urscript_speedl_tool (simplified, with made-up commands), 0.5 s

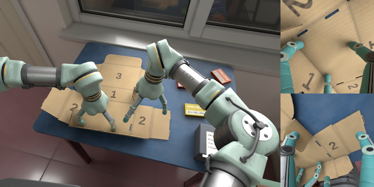R 29 558 344, -15 98 -9, 30 -4 -95, 142, tips 0 -80 147, 71 41 147, -86 49 137. L -143 604 320, 0 100 1, 15 -1 99, 121, tips 0 66 146, 61 -35 145, -61 -35 145. Base. Camera 620, 2 81 58, 100 -2 0

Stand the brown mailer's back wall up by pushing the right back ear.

right: speedl(in_tool([0.004, -0.059, 0.008, 0.02, 0.02, 0.27]), a=5)
right: rq_move(0)
right: set_thumb([0.000, 0.000, 0.000])
right: set_index([0.000, 0.000, 0.000])
right: set_middle([0.000, 0.000, 0.000])
left: speedl(in_tool([-0.001, 0.000, 0.000, 0.00, 0.00, 0.00]), a=5)
left: rq_move(65)
left: set_thumb([0.000, 0.000, 0.000])
left: set_index([0.000, 0.000, 0.000])
left: set_middle([0.000, 0.000, 0.000])
set_base([0.000, 0.000, 0.000])
